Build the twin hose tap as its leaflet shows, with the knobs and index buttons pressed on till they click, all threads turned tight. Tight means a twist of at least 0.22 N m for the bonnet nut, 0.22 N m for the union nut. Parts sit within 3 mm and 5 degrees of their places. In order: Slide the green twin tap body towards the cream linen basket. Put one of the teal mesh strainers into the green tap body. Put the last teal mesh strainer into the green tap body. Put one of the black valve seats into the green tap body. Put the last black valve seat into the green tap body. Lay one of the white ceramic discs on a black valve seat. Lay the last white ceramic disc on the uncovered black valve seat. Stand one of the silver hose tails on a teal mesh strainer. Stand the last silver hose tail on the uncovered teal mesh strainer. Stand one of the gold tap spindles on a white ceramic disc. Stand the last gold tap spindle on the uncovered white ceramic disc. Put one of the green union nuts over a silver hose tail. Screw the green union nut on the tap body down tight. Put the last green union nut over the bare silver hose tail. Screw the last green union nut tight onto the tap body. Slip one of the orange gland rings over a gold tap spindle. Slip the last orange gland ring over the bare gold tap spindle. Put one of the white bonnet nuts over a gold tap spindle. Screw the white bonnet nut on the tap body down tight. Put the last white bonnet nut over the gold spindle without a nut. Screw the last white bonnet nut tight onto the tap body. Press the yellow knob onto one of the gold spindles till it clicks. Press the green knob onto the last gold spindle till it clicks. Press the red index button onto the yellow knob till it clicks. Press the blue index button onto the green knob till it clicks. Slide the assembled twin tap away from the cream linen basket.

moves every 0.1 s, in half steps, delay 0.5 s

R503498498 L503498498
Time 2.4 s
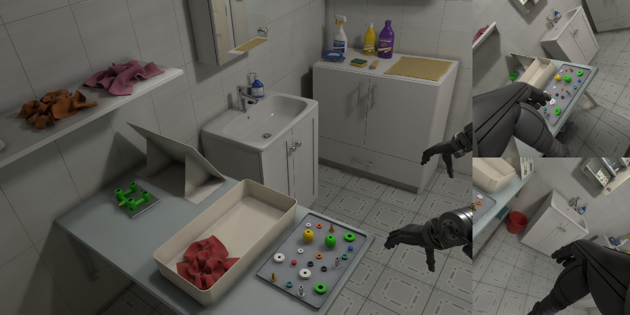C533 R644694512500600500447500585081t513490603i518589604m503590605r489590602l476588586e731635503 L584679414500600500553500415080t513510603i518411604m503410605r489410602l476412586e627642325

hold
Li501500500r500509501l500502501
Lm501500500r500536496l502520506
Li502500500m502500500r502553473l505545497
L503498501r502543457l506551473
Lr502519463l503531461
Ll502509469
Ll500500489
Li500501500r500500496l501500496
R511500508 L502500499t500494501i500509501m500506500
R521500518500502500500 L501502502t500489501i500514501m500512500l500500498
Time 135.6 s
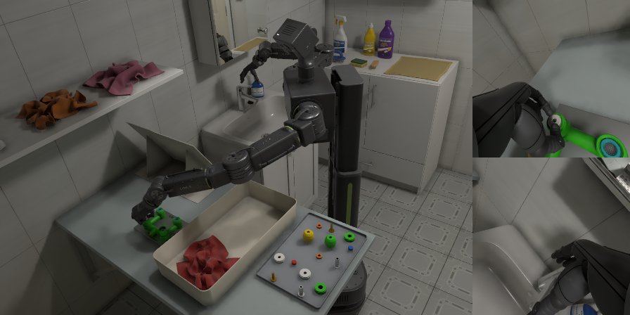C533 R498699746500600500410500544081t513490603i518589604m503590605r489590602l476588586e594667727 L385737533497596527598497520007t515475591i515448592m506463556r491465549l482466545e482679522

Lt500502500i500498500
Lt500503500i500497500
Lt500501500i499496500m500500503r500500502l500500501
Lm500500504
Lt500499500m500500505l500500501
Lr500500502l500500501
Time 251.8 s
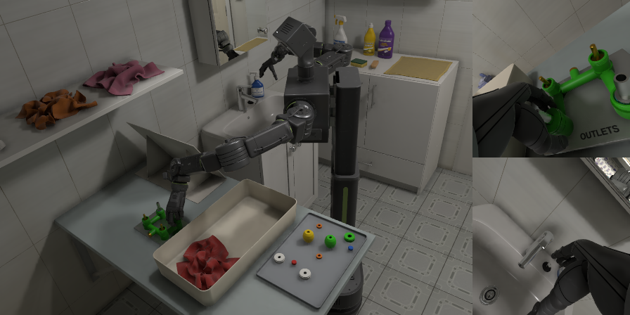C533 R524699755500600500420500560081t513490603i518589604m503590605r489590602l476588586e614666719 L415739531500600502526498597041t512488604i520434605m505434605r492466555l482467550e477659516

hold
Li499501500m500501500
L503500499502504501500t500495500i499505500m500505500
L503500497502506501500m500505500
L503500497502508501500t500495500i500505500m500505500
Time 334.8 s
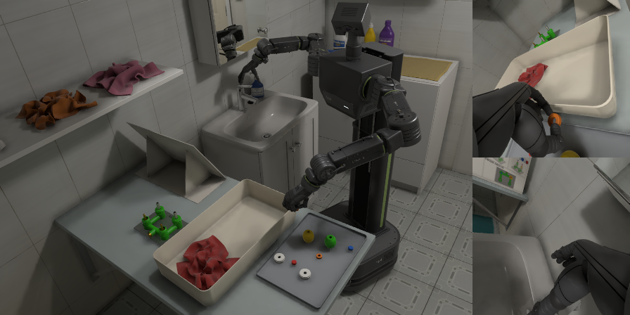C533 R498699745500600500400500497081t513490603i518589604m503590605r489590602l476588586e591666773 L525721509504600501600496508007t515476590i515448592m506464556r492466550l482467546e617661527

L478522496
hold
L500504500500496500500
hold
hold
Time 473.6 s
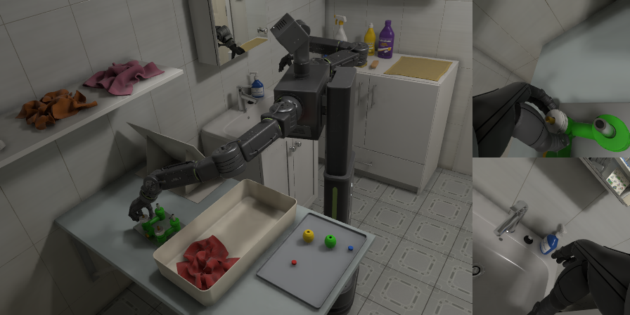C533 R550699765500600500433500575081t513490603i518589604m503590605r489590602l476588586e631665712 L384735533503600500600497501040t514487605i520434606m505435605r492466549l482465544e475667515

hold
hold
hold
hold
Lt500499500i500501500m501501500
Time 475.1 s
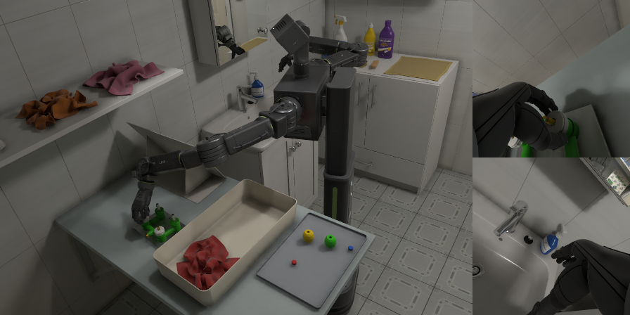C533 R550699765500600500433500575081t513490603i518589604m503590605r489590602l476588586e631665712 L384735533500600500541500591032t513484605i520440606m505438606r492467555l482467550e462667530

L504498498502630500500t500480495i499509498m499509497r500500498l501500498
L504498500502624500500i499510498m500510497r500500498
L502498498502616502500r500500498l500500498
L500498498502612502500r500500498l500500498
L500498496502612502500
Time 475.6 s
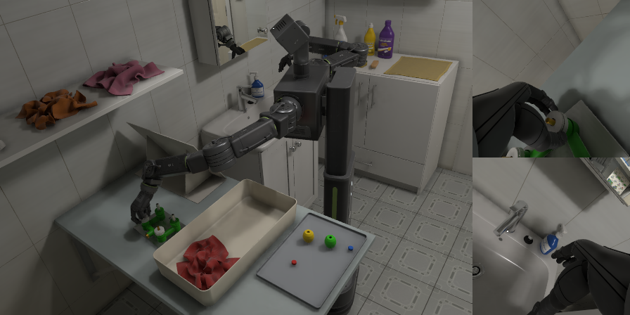C533 R550699766500600500433500575081t513490603i518589604m503590605r489590602l476588586e631665712 L384735533501600500578499563030t513483604i520441605m506439605r492467553l482467548e469666521

L500498496504620502500r500499498l500499498
L500498498506620503500
L500498502506588505500
L502498502
Lt498480495r499499499l500499499
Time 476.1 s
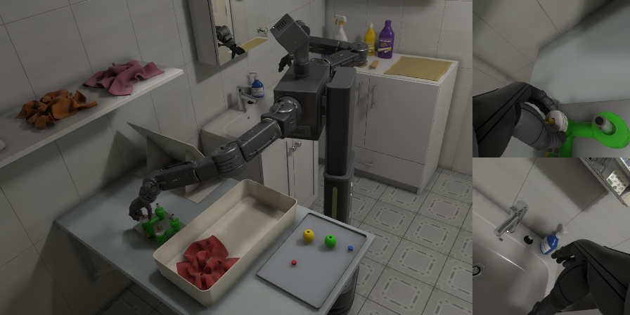C533 R550699765500600500433500575081t513490603i518589604m503590605r489590602l476588586e631665712 L384735533503600499598497479029t513482604i520440605m505439605r492467550l483467545e475668515

hold
hold
Lt498481495i499509498
L500496500502490500500t499491498i499504499m500504499
L500496500502474500500t501500500i500499500m500499500
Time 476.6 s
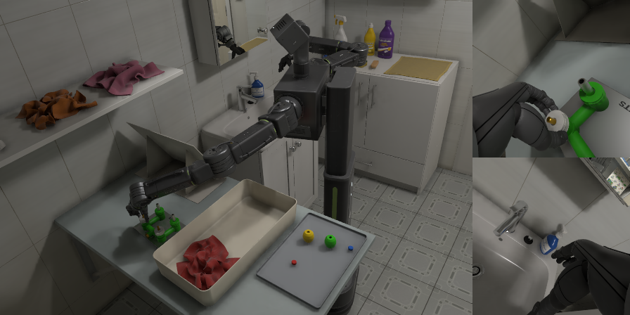C533 R550699766500600500433500575081t513490603i518589604m503590605r489590602l476588586e631665712 L384735533500600499561499421029t515482605i520440605m506440605r492466548l482466543e466674525

L500496500500442498500t500501500e540474454
L500498498498410498500t500501500i500498500m500498500
L502498500500392500500t500501500i500498500m500497500
L504498502500390502500t501502500i500497500m500496500
L504496504502392504500t500503500i500495500r500502502l500500502e516476482
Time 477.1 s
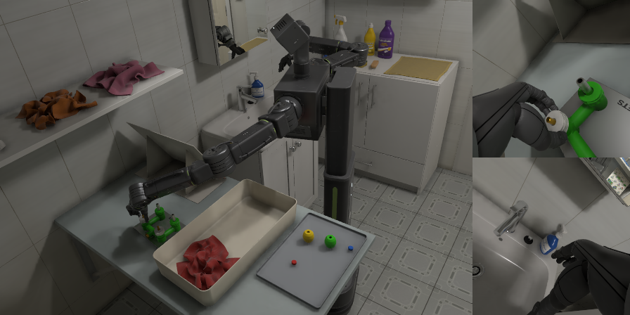C533 R550699765500600500433500575081t513490603i518589604m503590605r489590602l476588586e631665712 L384735533500600500561500421030t514483605i520441605m506439605r491465547l482465543e466674525

L502496504502386504500i500497500m500498500r500501505l500501503
L500496500500378504500t499501500l501502505
L498496498498370504500r500500503l500501503
Re500500502 L496496498496364502500r500500502e443490558
L498496498496360502500r500500502l500500501
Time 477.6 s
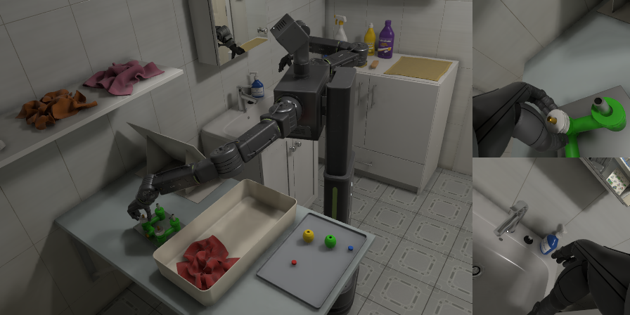C533 R550699765500600500433500575081t513490603i518589604m503590605r489590602l476588586e631665712 L384735533503600499595497469037t514486605i520437606m506436605r491465547l482465543e474668516

L500496498496364502500l500500501
L502498498496398500500r500500502l500500501
L504500500l500500501
hold
Ll501500501
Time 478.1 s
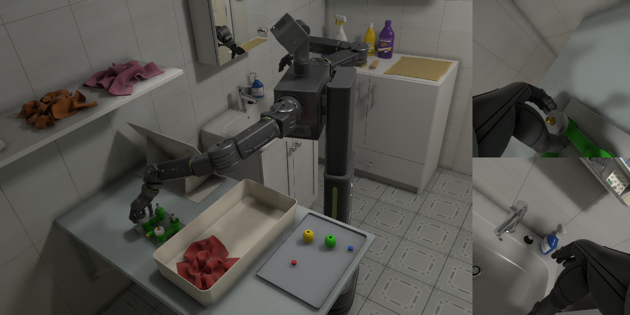C533 R550699765500600500433500575081t513490603i518589604m503590605r489590602l476588586e631665712 L384735533501600502585498553041t513488605i520434606m506434605r492466553l482467547e471666520

L504498498500498500500
hold
Ll500500501
hold
Lt499495500i499506500m500505500e498492502
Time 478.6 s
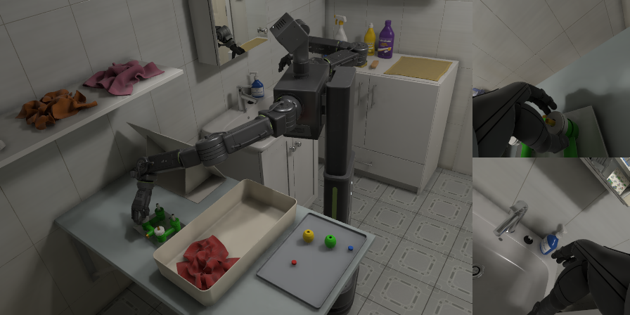C533 R550699766500600500433500575081t513490603i518589604m503590605r489590602l476588586e631665712 L383735533500600501536499593041t513488605i520434606m506434605r492466555l482467549e461666532

L502500498498504500500
L502500498498508500500t500494500i500506500m500505500
L502500498500510500500t500498500i500506500m500505500
L502500498500512500500t500494499i500504499m500503499
L502500498500514500500t501486497i499507498m500506498r500500498l500500498
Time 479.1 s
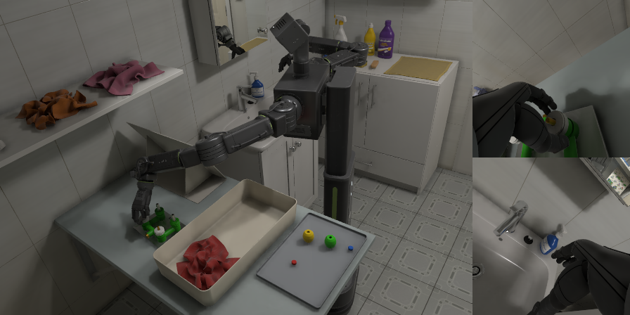C533 R550699766500600500433500575081t513490603i518589604m503590605r489590602l476588586e631665712 L384735533500600500535499593041t513488605i520434606m506434605r492466555l482467550e461666532

L502500500500534500500t501478494i499509497m499508497
L502500500500572500500r500500497l501500498
L502500498502608500500t500479494i499511497m500509497l501500498
L502500498502628500500i499511498m500510497r500500498
L502500498502632500500r500500498l500500498
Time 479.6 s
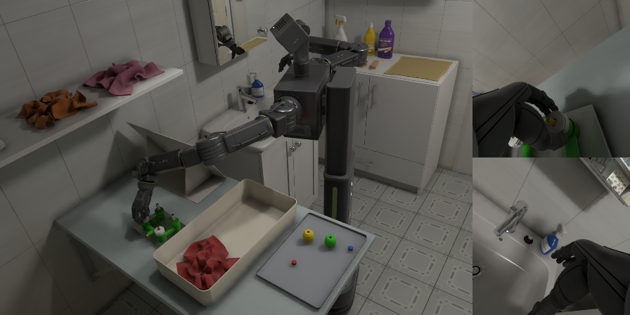C533 R550699765500600500433500575081t513490603i518589604m503590605r489590602l476588586e631665712 L384735533500600500541500591032t513484605i520440606m506440605r492466555l482467550e461665531

L502500498502628502500
L502500498502620502500r500500498l500500498
L502500498502614502500
L500498496502608502500r500499498l500499498
L500498496502612502500
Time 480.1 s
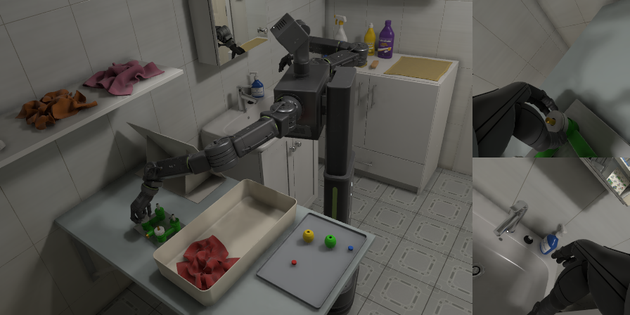C533 R550699765500600500433500575081t513490603i518589604m503590605r489590602l476588586e631665712 L384735533502600500586499550030t513482604i520440605m505440605r492466552l482467547e469665521

L500498496502620502500
L500498500504610502500
L500498502506574505500t498481495r500499499l500499499
L502498502504536502500
hold
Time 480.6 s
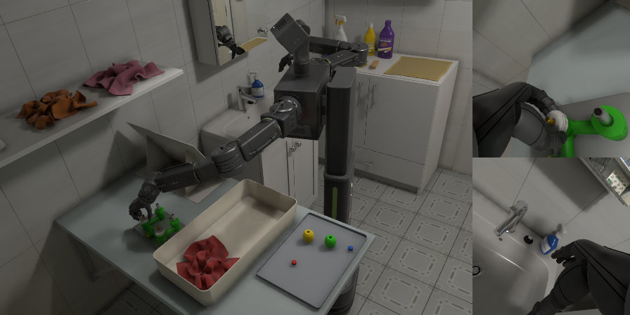C533 R550699766500600500433500575081t513490603i518589604m503590605r489590602l476588586e631665712 L384735533502600499595498468029t513482604i521440606m505439605r492466549l482466544e475668516

L502498500500504500500
Lt498485497i498509498m501506498r500499499
hold
Lt499488498i498507499m500505499
L502498500502490500500t500495499i500503499m500502499
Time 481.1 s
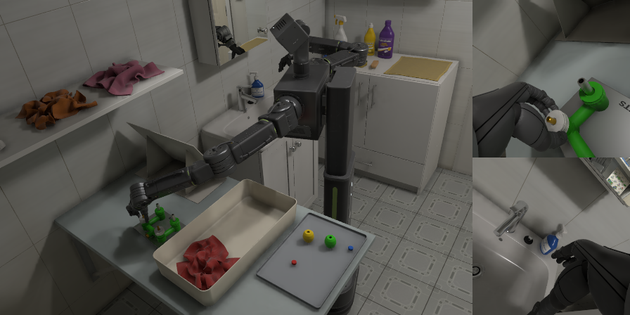C533 R550699765500600500433500575081t513490603i518589604m503590605r489590602l476588586e631665712 L384735533500600500562500422030t514483604i521440606m505440605r492465548l482465543e467673524

L500498500502476500500t501500500i501500500m499500500r500501501
L500498498500444500500t500501500i501499500m500499500
L500500498498414500500i500497500m500498500
L504500498500394500500t500501500i500497500m500497500
L504498502502390502500t500504500i499494500m500495500l500500501
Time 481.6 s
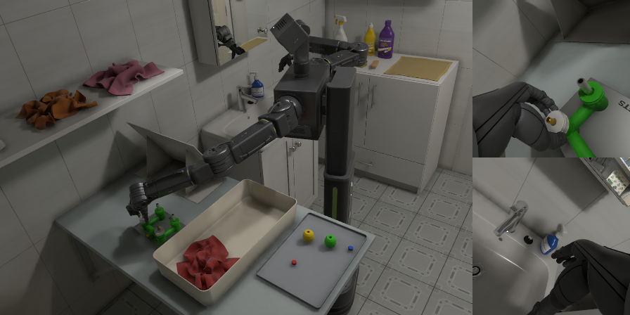C533 R550699765500600500433500575081t513490603i518589604m503590605r489590602l476588586e631665712 L384735533500600500562500421031t513484605i520440606m505440605r492464547l482465543e466674525

L504496504504390504500t500503500r500502502l500501503
L500496504502386504500t500501500i499497500r500501505l500501502e496482500
L498496502500378504500r500500504l501502504
L496494500498370502500i500501500r500500503l500500503e457488537
L498494496498364502500
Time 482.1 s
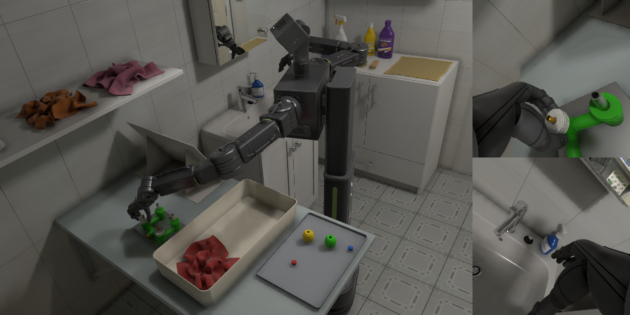C533 R550699765500600500433500575081t513490603i518589604m503590605r489590602l476588586e631665712 L384735533502600499592498461036t513486605i521437606m505437605r492465548l482465543e473670517

L498494496498360502500r500500502l500500501e429494574
L500498496496360500500r500500503l501501502
L502498498496394500500
L504498500496438500500
hold
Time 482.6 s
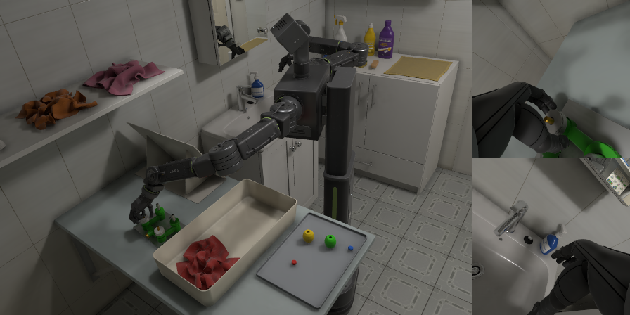C533 R550699765500600500433500575081t513490603i518589604m503590605r489590602l476588586e631665712 L384735533501600502589498545041t513488605i520433606m505434605r492466552l482466547e473666517

hold
hold
hold
L502500500500504498500t500495500i500506500m500505500
L502500498498506498500
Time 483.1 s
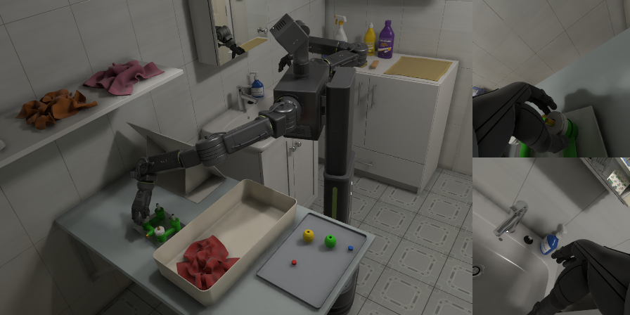C533 R550699766500600500433500575081t513490603i518589604m503590605r489590602l476588586e631665712 L383735533499600501534500594041t513488605i520434606m505434605r492466555l482467550e461666532

L504500498498510498500t500495500i500507500m500505500
L504500498500510500500t500495500i500507500m500505500
L502500498500514500500t499500500i499502500m500505500
L502500498500522500500t499493499i499505499m500503499r500500499
L502500500500556500500t500485496i498509497m500505497r500500498l500500498
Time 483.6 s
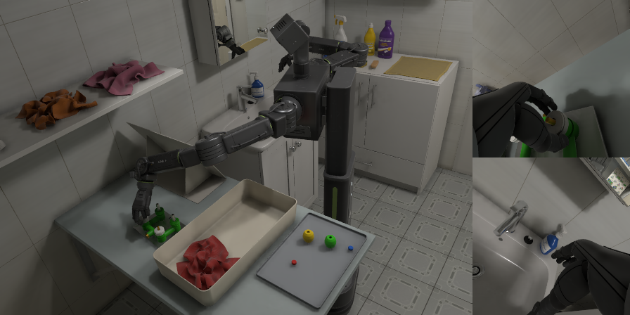C533 R550699766500600500433500575081t513490603i518589604m503590605r489590602l476588586e631665712 L384735533500600500534500594036t513485605i520437606m505436605r492466556l482467550e460667532

L502500500502594500500t501478494i499511497m500508497r500500497
L502498500502622500500i499511497e563494425
L502498500502634500500r500500498l500500498
L504498500502632500500r500500498
L504498500502626500500r500500498l501500498
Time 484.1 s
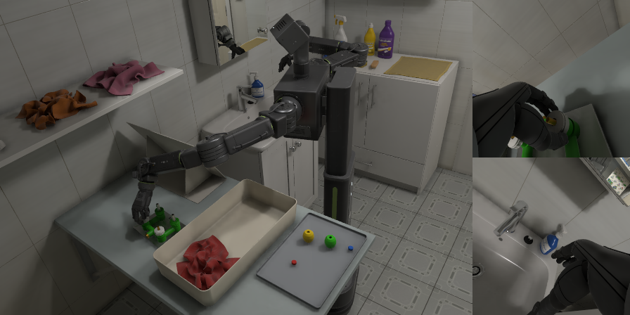C533 R550699765500600500433500575081t513490603i518589604m503590605r489590602l476588586e631665712 L384735533501600499544500590031t513484605i520441606m505440605r492466555l482467550e462666530

L504498500504618500500
L502498498504612502500t501482495i498513497m500509497r499500498l500499498
L500498498502610502500
L500498498502618502500
L502496500504618502500r500499498l500499498
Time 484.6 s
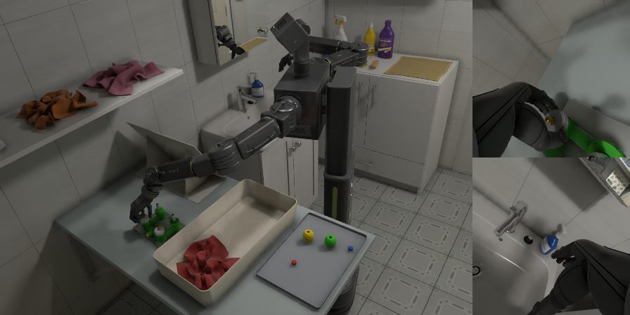C533 R550699765500600500433500575081t513490603i518589604m503590605r489590602l476588586e631665712 L384735533502600499597498524029t513482604i521440606m505439605r492467551l482467546e473666518

L502496502506586503500
L502498502506548503500
hold
Lt500481495i498512497r500499499
hold
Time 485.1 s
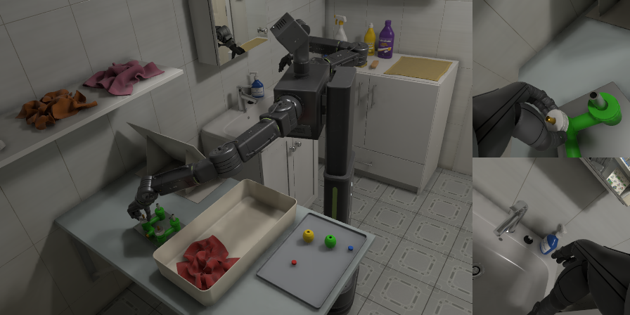C533 R550699766500600500433500575081t513490603i518589604m503590605r489590602l476588586e631665712 L384735533503600498583496445029t514482604i521440606m505440605r491467549l482466544e473669518

Lt500482495i498511497m500507498r500499500
L502496500500492502500t500491498i499505499m500504499
L504494502500482502500t501500500i501500500m501500500r500501500
L504494500500454502500t500501500i500499500m500499500
L502496498500422500500t501501500i500498500m500498500
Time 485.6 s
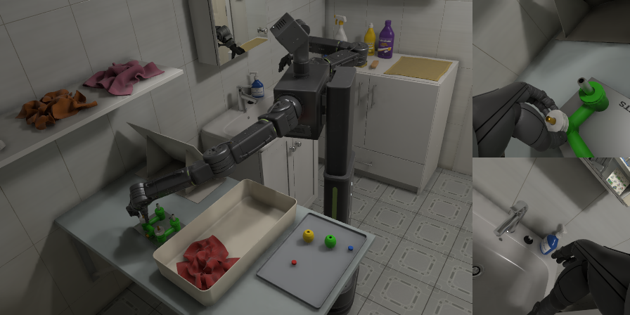C533 R550699765500600500433500575081t513490603i518589604m503590605r489590602l476588586e631665712 L384735533501600500563499423029t514482604i520441606m505440605r492465547l482465543e467674525

L504496498500398502500t501501500i500498500m500498500
L504496502502392502500t501503500i500497500m500497500
L502496504502390504500t499503500i499495500m500495500r500500502l500500502
L500498504502386504500i499496499r500500504l500501503
L498496502500380504500i499498499m500498500l501502505
L496496500500376504500m500501500r500499504l500501503e464494530
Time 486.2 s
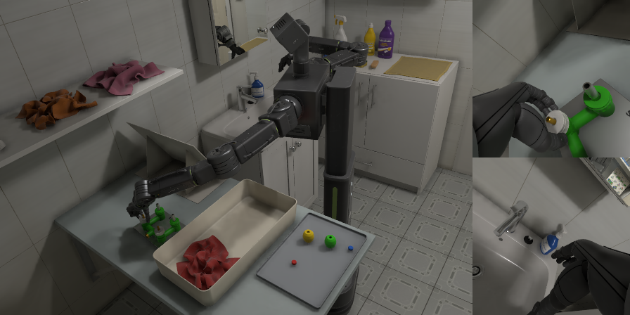C533 R550699765500600500433500575081t513490603i518589604m503590605r489590602l476588586e631665712 L384735533501600499579498439034t513485604i521438606m505438605r492466547l482465543e472671519

L496496498498374504500i500501500r500500504
L498496496498374502500r500501504l500500501
L500496498498390502500l500500501e442498564
L502496498498426500500l500500501
Ll500501502
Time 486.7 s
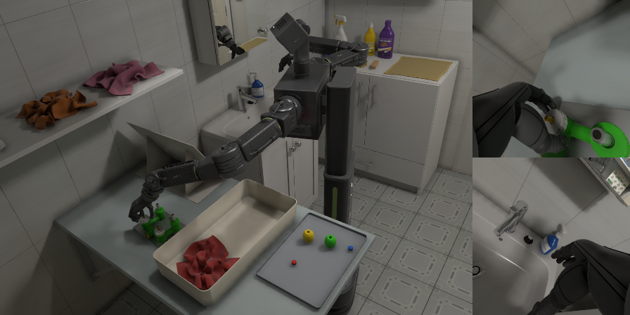C533 R550699765500600500433500575081t513490603i518589604m503590605r489590602l476588586e631665712 L384735533502600500599498515042t513487604i520433605m505433605r492466550l482466546e475667515

L504498498
hold
hold
L502502500498502500500t500498500i500501500m500501500
L502502500498506500500t500495500i500505500m500505500
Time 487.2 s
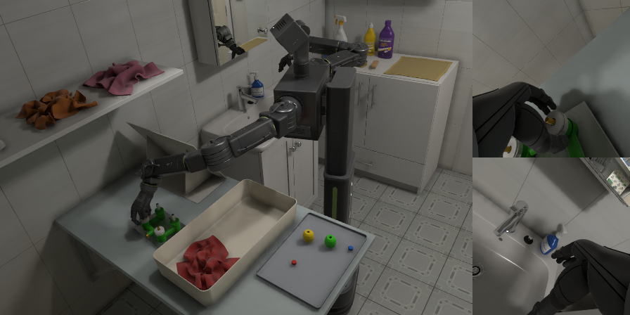C533 R550699766500600500433500575081t513490603i518589604m503590605r489590602l476588586e631665712 L384735533499600501557500582041t513488604i520434605m505434605r492467555l482467548e465667526

L502502500498510500500
L502500498500512500500t500495500i500504500m500505500
L502500498500514500500t500496500i500504500m500502500
L502498498500522500500i500501500
L502500498500550500500t500489497i500504499m500505498r500499498l501499499
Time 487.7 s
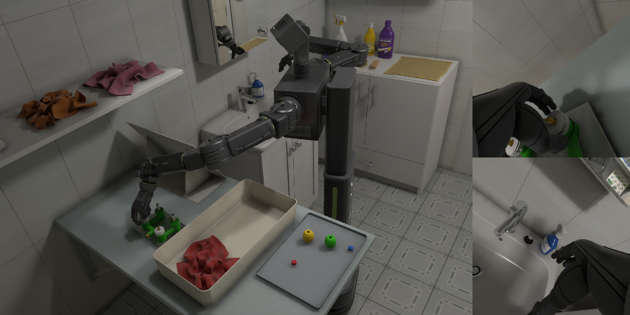C533 R550699765500600500433500575081t513490603i518589604m503590605r489590602l476588586e631665712 L384735533500600500552500585041t513487604i520434605m505434605r492467555l482468550e464667527

L502500500500580498500t500482495i499508498m500508497r500500497l501499498
L502500500502604500500t500481495m500509497
L502498498502614500500t500481495i499509498m500510497r500500498l500500498
L502498498502618500500r500500498l500500498
L502498500502616500500r500500498
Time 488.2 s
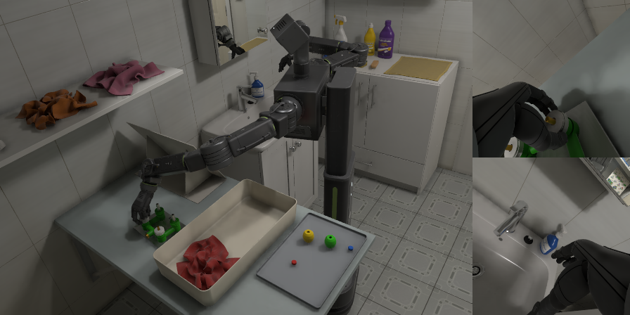C533 R550699765500600500433500575081t513490603i518589604m503590605r489590602l476588586e631665712 L384735533500600499560501580032t514483605i520439605m505438605r492467555l482468550e465667525

L502498500502614502500r500500498l500500498
L500498498502610502500
L500498498502610502500r500500498l500499498
L500498500502610502500e457524543
L500498502504586502500
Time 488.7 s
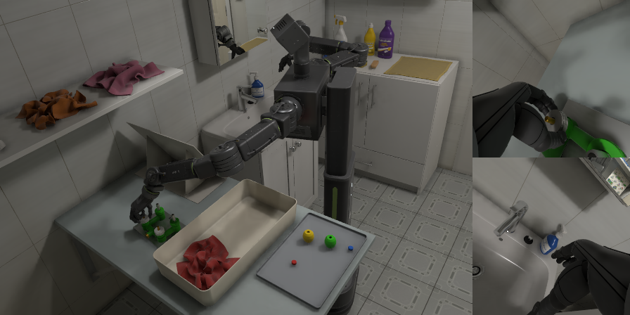C533 R550699765500600500433500575081t513490603i518589604m503590605r489590602l476588586e631665712 L384736533502600500597499523029t513481604i520439605m504439605r492466552l482467547e474667516

L500498502504552504500r499499499l500499499
hold
L502498502
hold
Lm501509498r500499499l500500499
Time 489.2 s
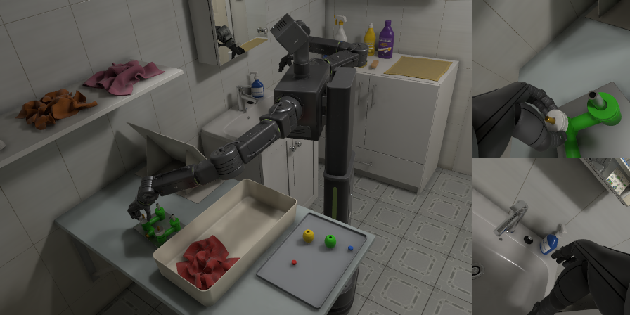C533 R550699766500600500433500575081t513490603i518589604m503590605r489590602l476588586e631665712 L384736533502600498584497445029t513481604i520439605m504439605r492467549l482466544e472671518

L502498502500496498500t499488498i499505499m500505499
L502496502502486498500t500498500i500501500m500501500r500500501l500500501
L500496502500466498500t500501500i500499500m500499500r500501501l500500501
L500496500500436500500t501501500i500498500m500498500
L502496500498410500500t501501500i500497500m500498500
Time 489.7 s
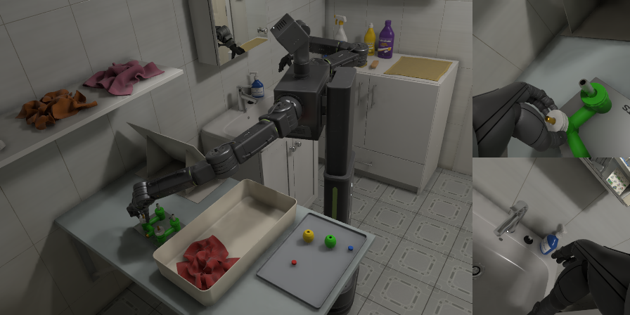C533 R550699765500600500433500575081t513490603i518589604m503590605r489590602l476588586e631665712 L384736533500600499569500428029t514482604i520440605m504440605r491466548l482465543e469672522

L504496502500396502500t501501500i500497500m500497500
L502496504502394502500t501502500i500497500
L500496504502390504500i500499500e498484498
L498498500500384504500t500502500i500499500m500499500r500500502l500500501
L498496498498378504500t499501500m500499500
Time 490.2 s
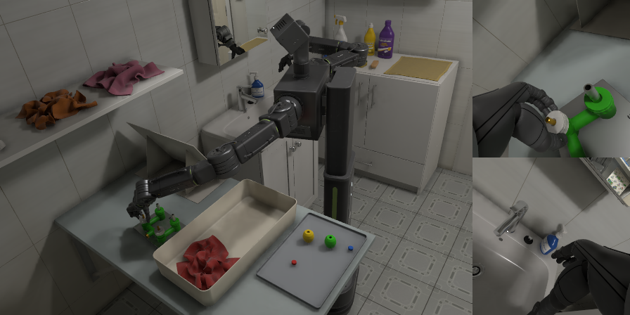C533 R550699765500600500433500575081t513490603i518589604m503590605r489590602l476588586e631665712 L384735533501600499581498441034t513485605i520439605m505438605r491466548l481465544e471671519

L498496496498374504500e450492547
L500496496498374502500r500500502l501502503
L500496498498376502500i500499500l501501503
L502498500496406500500m500499500r500500502
Lr500500502l500500501
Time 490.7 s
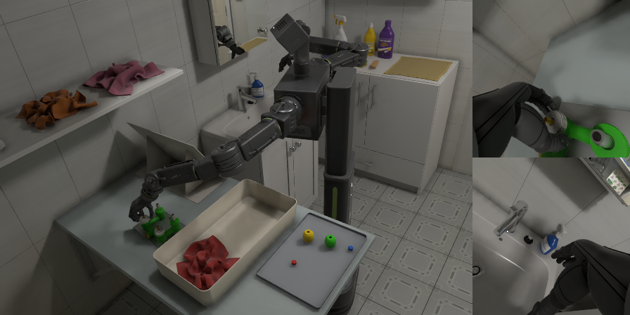C533 R550699765500600500433500575081t513490603i518589604m503590605r489590602l476588586e631665712 L384735534502600501599498514039t514487605i520435605m505435605r491466549l481465544e475667516

L504500500498478498500l500500501
Lr500500502l500500501
Ll500500501
Lr500500502
L502500498t499495500i500504500m501504500l501501502
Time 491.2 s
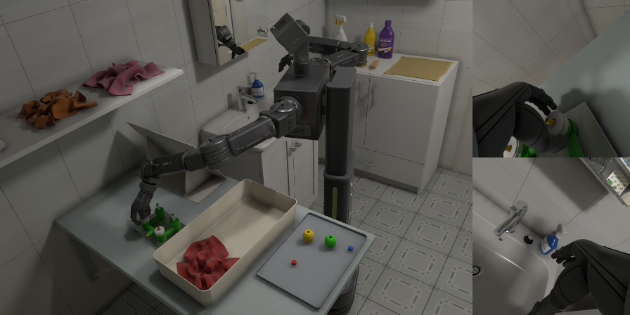C533 R550699766500600500433500575081t513490603i518589604m503590605r489590602l476588586e631665712 L383735533500600501554499584040t513487605i520434605m505435605r492466552l482466547e464666527

L502500496500504500500m501505500
L505500494500508500500t500495500i500504500m500505500
L505500494500510500500t500495500i500504501m500502500
L502500496500512500500t500500499m500499500
L502500498500514500500t500497499i499500500m500501500
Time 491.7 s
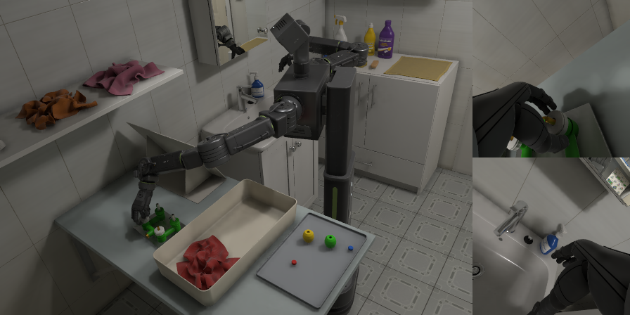C533 R550699765500600500433500575081t513490603i518589604m503590605r489590602l476588586e631665712 L384735533500600500545500589041t513488605i520434605m505434605r492466555l482466549e462667530

L502500498500530500500t500489498i499503499m500505499r500500499l500500499
L502498498500560500500t500484497i499505498m500508498r500500497l500500498e529492461
L502498500500590500500t500488498m500505499
L502498498500608500500t500486497i500505499m500506498l501500498
L502498500502616500500t500484496i500506499m500507498r500500498l501500498
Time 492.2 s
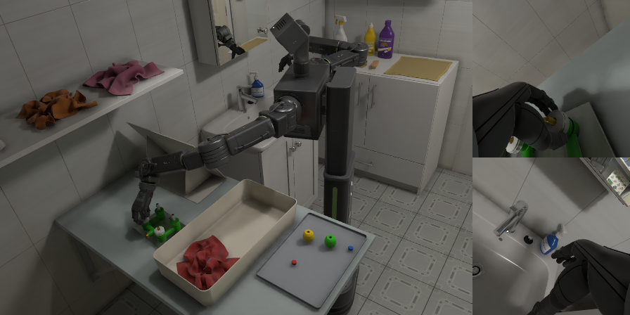C533 R550699766500600500433500575081t513490603i518589604m503590605r489590602l476588586e631665712 L384735533501600500550500587033t513484605i520439606m505438605r492466556l482467550e463666528

L502500500502618500500t499482496i499507499r500500498
L502500500502616500500t499481495i499509498m500509497r500500498l500500498
L502498498502612502500t500482495r500500498l500500498
L500498498502610502500r500500498
L500498498504610502500t501483496m500511497r500500498l500500498
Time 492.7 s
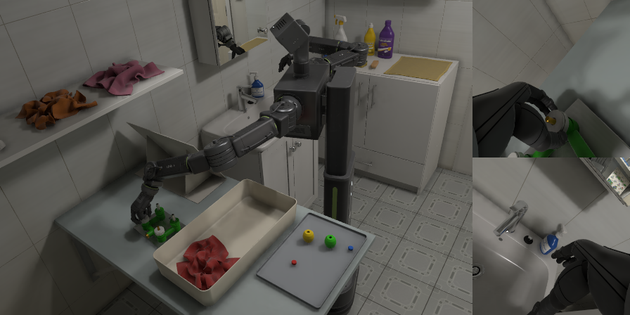C533 R550699766500600500433500575081t513490603i518589604m503590605r489590602l476588586e631665712 L384735533501600499583499556031t514483604i520439605m505439605r492466553l482467548e470666520

L500498500504606502500
L500498502506576505500
L500498502504542504500m499510497r500499499l500499499
hold
hold
